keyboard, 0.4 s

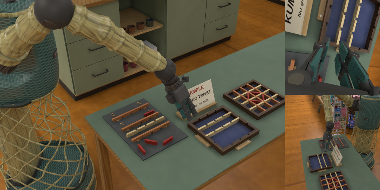R 165 890 1073, 43 90 -8, 49 -31 -81, 23. Base. Camera 982, -2 59 81, 100 3 0

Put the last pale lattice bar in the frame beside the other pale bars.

> a93 f7 w5 i1 j7
